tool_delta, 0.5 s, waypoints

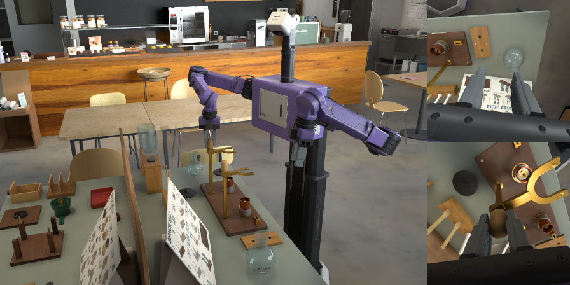R -29 626 1636, 0 100 0, 100 0 -4, 26. L 278 528 1192, -15 99 -1, 4 0 -100, 40. Base. Camera 917, -1 36 93, 100 2 0

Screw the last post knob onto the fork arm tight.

R499501500499500501514 L501501500 B500500500
